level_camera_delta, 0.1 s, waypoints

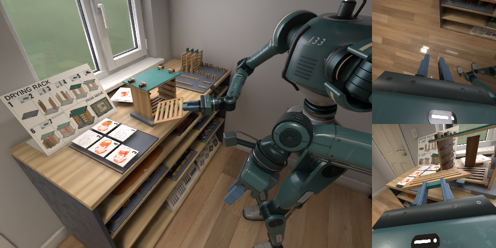R -11 522 838, -100 8 2, 2 -2 100, 31. L 102 426 289, -42 91 0, 45 21 87, 24. Base. Camera 654, -1 60 80, 100 2 0

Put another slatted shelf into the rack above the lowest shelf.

R500509495505514507469 L500500500500500500500 B500499500
